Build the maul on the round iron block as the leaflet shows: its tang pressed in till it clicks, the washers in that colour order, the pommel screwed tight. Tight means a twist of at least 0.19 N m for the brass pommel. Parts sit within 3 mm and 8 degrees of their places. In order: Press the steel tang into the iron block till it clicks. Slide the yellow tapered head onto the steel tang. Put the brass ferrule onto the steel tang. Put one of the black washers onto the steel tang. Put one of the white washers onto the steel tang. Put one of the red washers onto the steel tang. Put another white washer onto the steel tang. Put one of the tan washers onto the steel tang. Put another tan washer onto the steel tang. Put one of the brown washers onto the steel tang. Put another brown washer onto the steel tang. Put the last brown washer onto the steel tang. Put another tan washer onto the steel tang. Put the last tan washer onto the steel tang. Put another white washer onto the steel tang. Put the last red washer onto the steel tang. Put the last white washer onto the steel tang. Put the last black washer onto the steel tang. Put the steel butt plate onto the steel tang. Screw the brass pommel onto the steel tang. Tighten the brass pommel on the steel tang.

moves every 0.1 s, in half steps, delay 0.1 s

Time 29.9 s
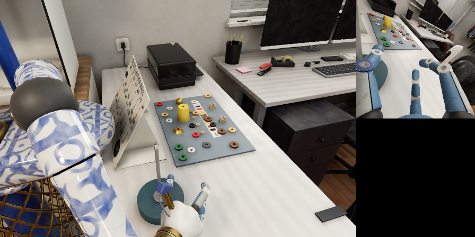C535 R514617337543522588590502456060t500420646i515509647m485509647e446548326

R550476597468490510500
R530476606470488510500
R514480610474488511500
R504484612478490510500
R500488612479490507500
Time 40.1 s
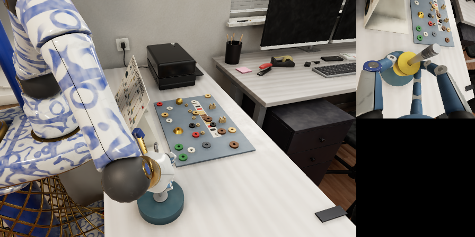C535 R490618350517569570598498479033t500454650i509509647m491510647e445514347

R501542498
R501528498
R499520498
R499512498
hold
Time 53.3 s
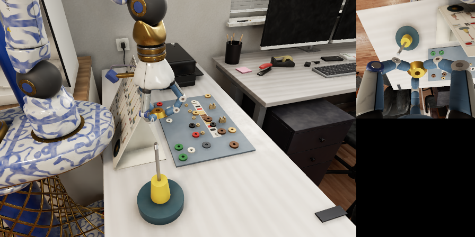C535 R486580361500600501534499594033t500479631i523513632m476513632e415485390

R500500444
R501500471
hold
hold
hold
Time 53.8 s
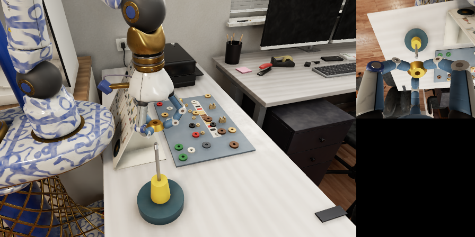C535 R486580351500600500535500594033t500479631i523513632m476513632e419486388

R498522499504500499500
R497544497506500500500
R497554497506500500500
R498550499506500498500
R498538499
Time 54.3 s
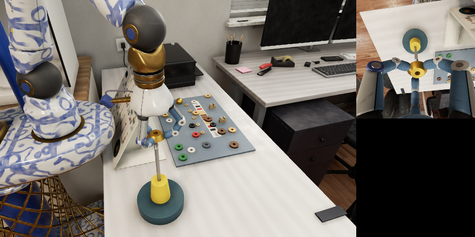C535 R485590351500600505535496594033t500479631i523513632m476513632e424487386

R500526500
R500534500
R500548500
R502566499
R500574500
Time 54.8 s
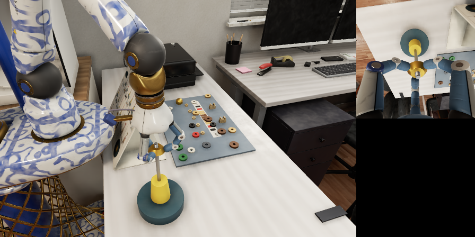C535 R485602351500600505535495594033t500479632i523513632m476512632e430490383

R500562500
R500540500
R500518500
hold
hold
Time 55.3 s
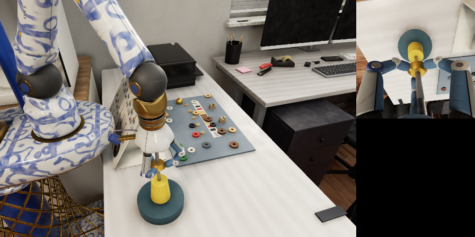C535 R485612351500600505535495594033t500479632i523512633m476512632e436492381

R500500500t500502499i498498498m501499499
Rt500501500i499499500
Rt500499500i501500500m499500500
Rt500499500i501501500m499501500
Rt500498500i502501500m498501500
Rt500497500i502502500m497502500
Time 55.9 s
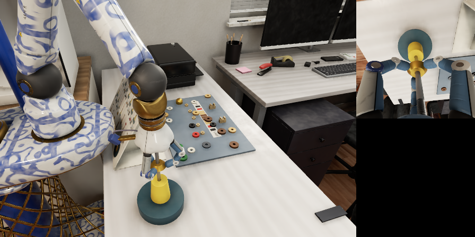C535 R485612351500600505535495594035t500478632i524513633m476513632e436492381

Rt500492500i505503501m495503502
Rt500491500i503502500m497502501
Ri501501500m499501500
Rt500498500m501501499
R500496500
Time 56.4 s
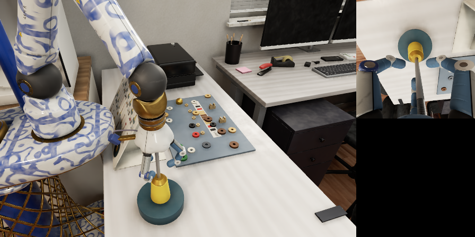C535 R485612351500600505535495594048t500468632i528515633m472515633e436492381

R500476500
R500452500
R500424500
R503404503
R511402518501496502500
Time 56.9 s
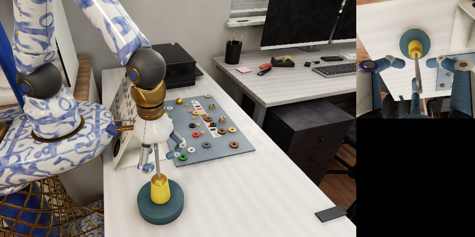C535 R485602351501600505535495594048t500468632i528515633m473516632e430490383

R524420535501492502500
R540470560500486500500
R553518577500482500500
R558546586500480500500
R556552589500480500500
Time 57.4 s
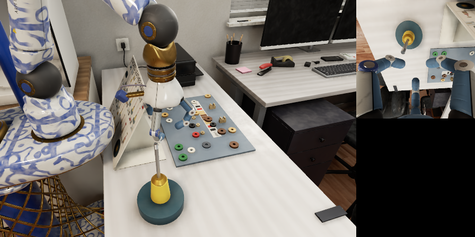C535 R493589362500600504526496596048t500468632i528515633m473516632e426488388

R550554590499480498500
R546554591499478498500
R542556590499478498500
R540556591499478498500
R535558594499478498500
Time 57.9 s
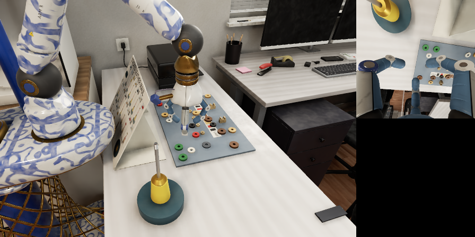C535 R507605388499600503506497600048t500468632i528515633m473516632e443495394

R531558595499478498500
R525558597499478498500e544530542
R521560596499478498500e543532547
R515560597499478498500e539536548
R509560597499478498500
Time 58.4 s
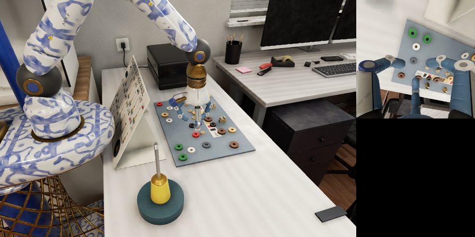C535 R513619410499600502488498599048t500468632i528515633m473516632e453502402

R503560598501478498500
R500560597501478496500
R495558592499478498500
R492554587499480498500
R493542568499484498500
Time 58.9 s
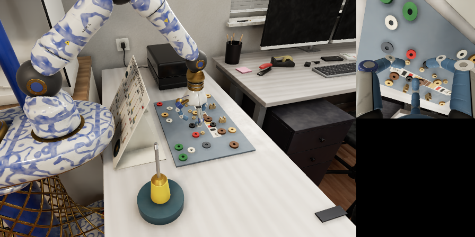C535 R514635436499600501468499595048t500468632i528515633m473516632e461512415

R496528547499488498500
R498514523
hold
hold
hold
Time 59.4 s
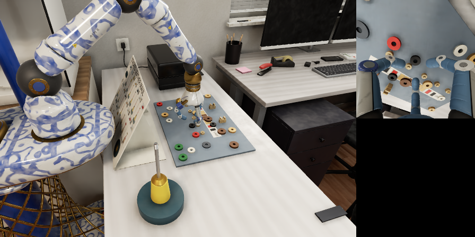C535 R513642446500600500460500592048t500468632i528515633m473516632e463518422

hold
Rt500502500i498499499m502499500
Rt500504500i496498499m504498500
Ri495498500m504498500
Rm503498500
Rt500502500i499500499m501499499
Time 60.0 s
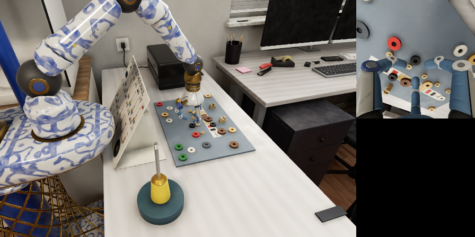C535 R513642446500600500460500592040t500472632i524514633m476514632e463518422

Rt500504499i497498498m504498498
Rt500501500i499499500m501500500
Rt500501499i496498499m503498499
R500502500t500498501i501501501m499500501
R500514500t500500501i501501501
R500528500t500500501
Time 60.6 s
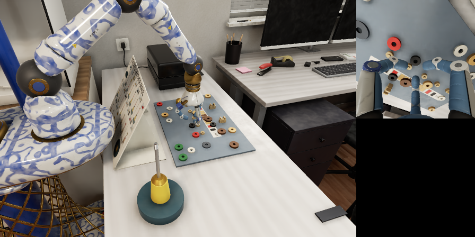C535 R513643446500600500460500592035t500474632i522513632m478512632e464519422

R500534500
R500530500
R498526499
R500522500
R500514500
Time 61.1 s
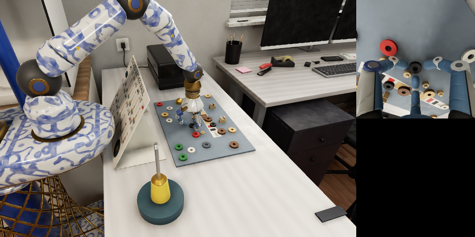C535 R513650446500600500460500592035t500474633i522513632m478513632e466523423

hold
hold
Rt500505500i496498500m504498500
hold
Rt500505500i496498500m504498500
Rt500503500i496498500m504498500
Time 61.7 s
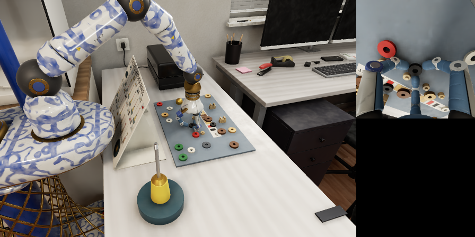C535 R513651446500600500460500592028t500479632i519511632m481511632e467524424

Rt500503500i496498500m504498500
Rt500498500i500499500m500499500
Rt500500498i498498498m502498498
Rt500502498i497498497m504498497
R499488498
R499466498t500503499i496498499
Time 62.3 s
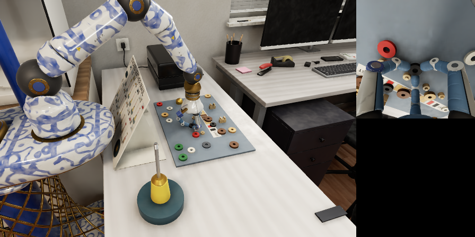C535 R513651446500600500460500592023t500480632i517510631m483510632e467523423

R496438491500502500500
R492416477500504500500m503498499
R487408460500510500500e455434468
R483410442501516502500e451434463
R479414429501520502500
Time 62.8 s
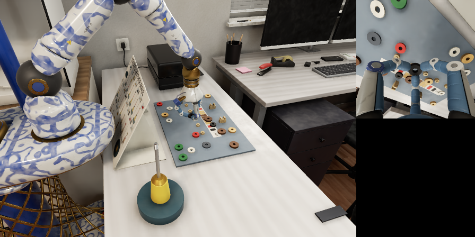C535 R510630439501600501466500594023t500480632i516510632m483509632e457508416

R477418421501520502500
R477420419499520502500
R476424417499522502500
R476426415499522502500
R475428411499522502500
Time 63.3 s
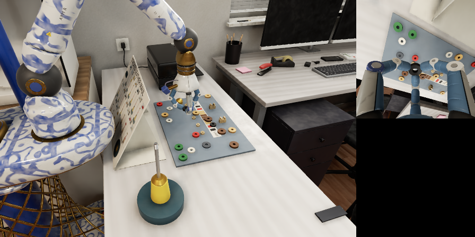C535 R505611420501600501483499598023t500480632i516510632m483509632e445497406

R474432410499524502500
R474436408498524501500
R471442406498524501500
R470446402501526502500
R472450400501528502500
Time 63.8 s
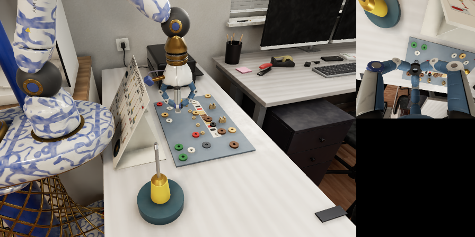C535 R497593394501600501506499600023t500480632i516510632m483509632e427487396

R471456398499528502500
R471464396499524502500
R470472392499522502500
R470482392498516501500
R471492396498508501500i497497497m503497498
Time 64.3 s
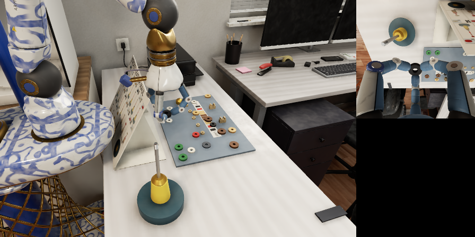C535 R491584369500600501526499597023t500480632i516510632m483509632e420486392

R475498411
R481500435
R487498460
hold
R499500496
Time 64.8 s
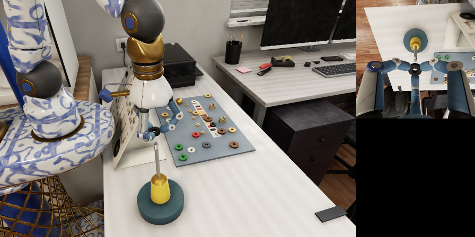C535 R485584351500600501527499596023t500480632i516509631m483509632e420486388

hold
hold
R503518503
R503536505
R503540505
R501532502
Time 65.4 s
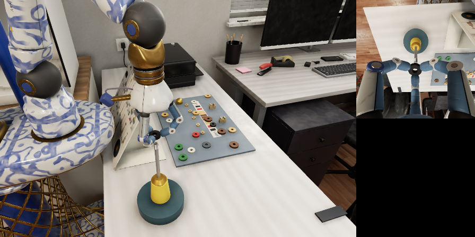C535 R486588352500600500527500596023t500480632i516509631m483509632e422486388

R498526501
R500526500
R500538500
R500554500
R500566500
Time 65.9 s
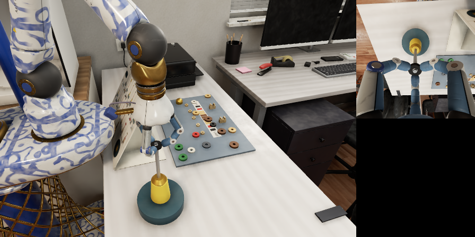C535 R486596352500600500527500596023t500480632i516509631m483509632e427488387

R500570500
R500554500
R500534500
R500516500
hold
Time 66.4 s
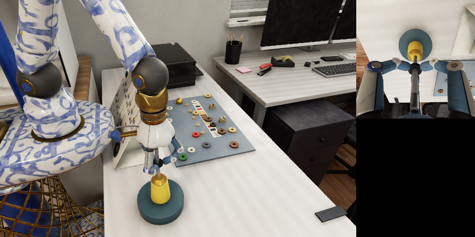C535 R486611352500600500527500596023t500480632i516509631m483509632e436491384

hold
Ri498497499m504498498
Rt500502499i498498499m503498498
Rt500501500i499499500m501499500
Rt500499500i500501500m499500500
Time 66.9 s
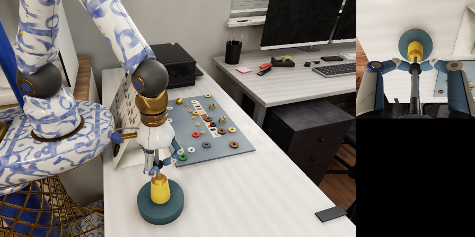C535 R486612352500600500527500596023t500480632i517509632m483509632e436492384

Rt500499500i501501500m498501500
Rt500498500i502501500m498501500
Rt500497500m498501500
Rt500495500i504502500m496503500
Ri504503500m496503500
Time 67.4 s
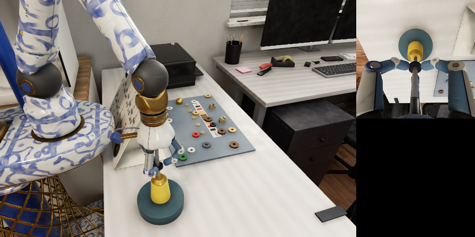C535 R486612352500600500527500596028t500477632i519510632m481510632e436492384

Rt500498500
hold
R500496500
R500476500
R500452500
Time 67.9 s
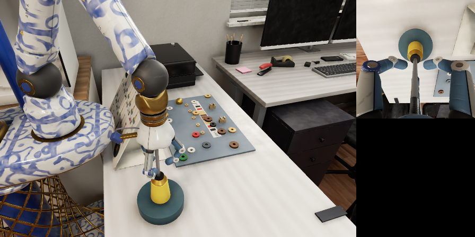C535 R486611352500600500527500596037t500473632i523513632m477513632e435491384

R498424501
R501404502
R510402516501496502500
R524418537501494502500
R543464561501490502500
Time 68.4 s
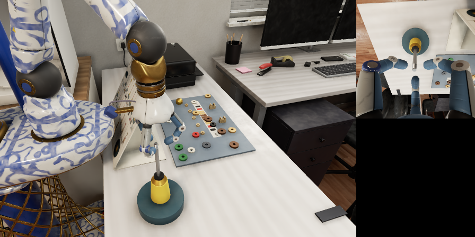C535 R486592353501600500527500596037t500473632i523513632m477513632e424487387

R554512581500486500500
R561540590500484500500
R557546591502484499500
R551548592502484499500
R546550596502484499500
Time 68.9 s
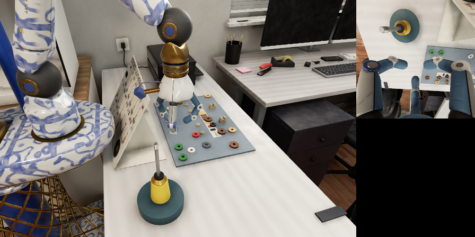C535 R500593373500600500515500599037t500473632i523513632m477513632e431489391

R538552598501484498500e546522534
R532554599501484498500
R522556600499482498500
R514556600499482498500
R506556602501482498500
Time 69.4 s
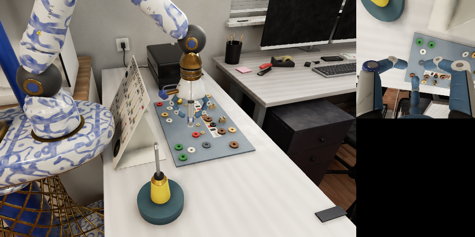C535 R509607398499600500500500600037t500473632i523513632m477513632e443495400

R497556600502482499500
R486556599502482499500
R478556597502482499500
R467556595501482498500
R458554594501484498500
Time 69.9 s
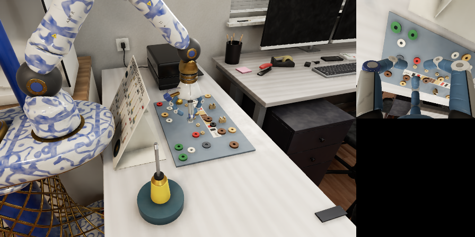C535 R506624427499600500482500598037t500473632i523513632m477513632e451502413

R451552589502484499500
R445552584500484500500
R443550581500484500500
R443546575502486499500
R455534559502488499500
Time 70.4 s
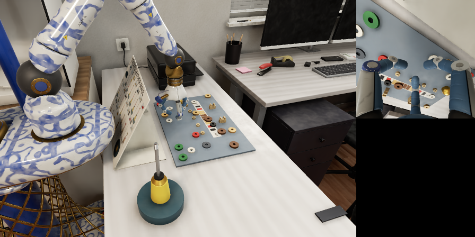C535 R494636447500600499470500595037t500473632i523513632m477513632e451507424

R469524539500492500500e493512535
R485512521e493506520
R496504507502498499500e497502505
R500500500
hold
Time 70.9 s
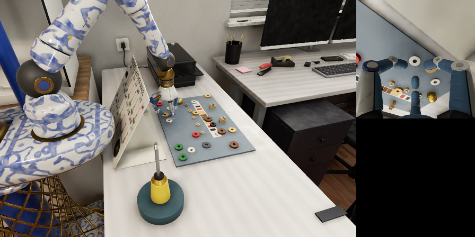C535 R487642457500600500464500593037t500473632i523513632m477513632e450510431

hold
R499512498
R501526498499502502500
R501530498
R501526498
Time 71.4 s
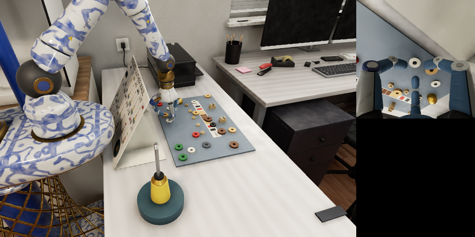C535 R487646457499600500464500593037t500473632i523513632m477513632e452513432

R499524498
R500520500
R500512500
hold
hold
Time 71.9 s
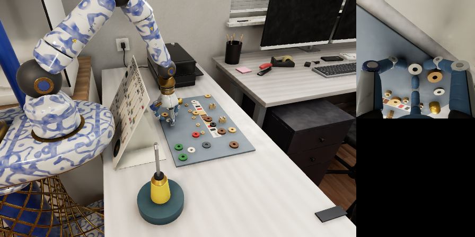C535 R487651456499600500464500593037t500473632i523513632m477513632e454516434

hold
Rt500504500i498499500m502499500
Rt500506500i496498500m504498500
hold
Rt500504500i496498500m504498500
Rt500503500i496498500m504498500
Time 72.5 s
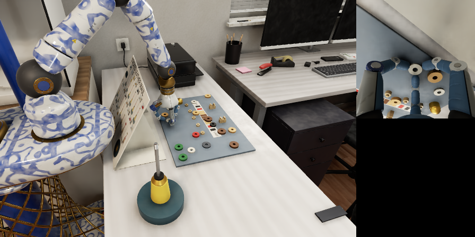C535 R487651456499600500464500593029t500478632i520511632m480511632e454516434

Rt500503500i496498500m504498500
Rt500503500i496498500m504498500
Rt500499499i499499499m501499499
Rt500501498i496498497m504498497
Rt500502498i496497497
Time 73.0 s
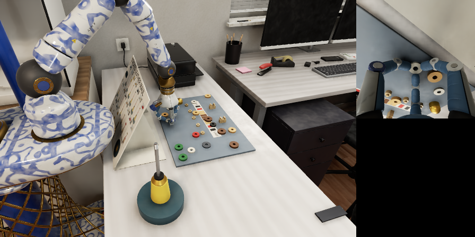C535 R487650456499600500464500593023t500481633i517510633m483510633e454515434

R500496500
R500478500
R501454498
R507428486500502500500
R515410471500506500500
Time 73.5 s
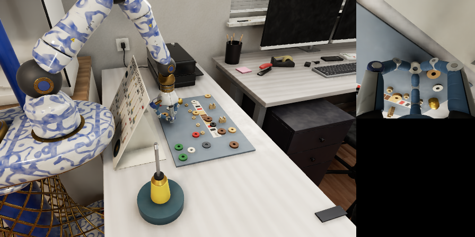C535 R487646456499600500464500593023t500480632i517509632m483509632e452512432

R525408454500512500500
R532412440500516500500
R536416433498518501500
R535418429498518501500
R530420426498518501500
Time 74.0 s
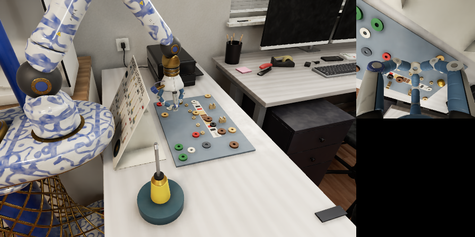C535 R495621442500600500476500597023t500480632i517509632m483509632e442497416

R525424421500518500500
R518426417500520500500
R512430412499520502500
R505434410499522502500
R499438407498522501500
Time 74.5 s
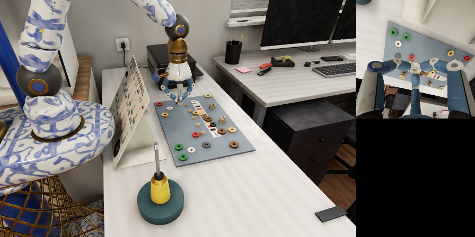C535 R500601421500600500493499600023t500480632i517509632m483509632e433490404

R491444401498522501500
R482452399500522500500
R476460399500522500500
R469464398498520501500
R461472399499520502500
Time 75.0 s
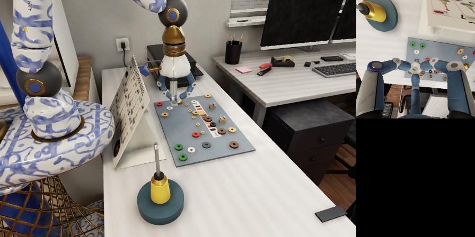C535 R496588395501600501514499599023t500480632i517509632m483509632e421486396

R457478398499520502500
R462484394498518501500
R470488394498514501500
R481492395499508502500
R488496400m503497498
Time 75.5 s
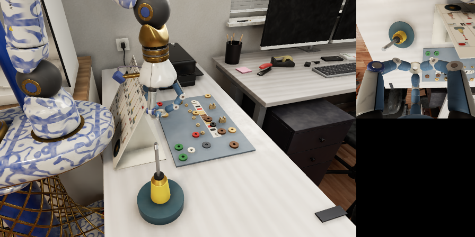C535 R487583370501600501528499596023t500480632i517509632m483509632e416485392

R496500420
R498500445
R499500473
R500500492t500502499i497499498m502499499
hold
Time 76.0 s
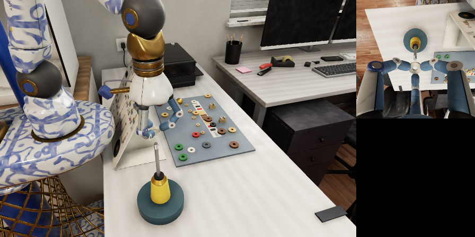C535 R486582352500600501529499596023t500480632i517509632m483509632e420486389

hold
R501518502
R501536502
R502542501
R502534499
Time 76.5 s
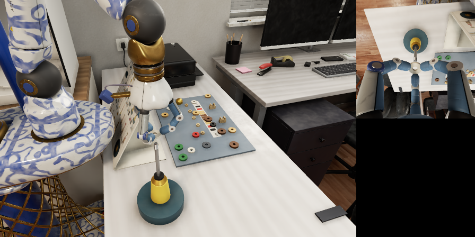C535 R486586352500600500529500596023t500480632i516510632m483509632e422486389

R500528500i497498498m503498499
R500526500
R500540500m503498498
R500558500e535512501
R502570499i497498498
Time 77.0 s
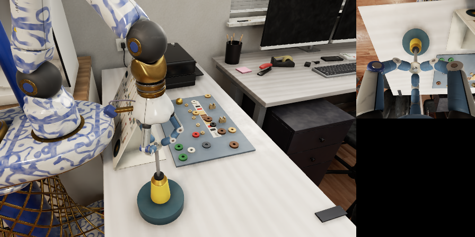C535 R486595352500600500529500596023t500480633i516509632m483509633e427488388

R502572501i497497498
R500556500t500503498i496497497m503498498
R500536500
R500518500
hold
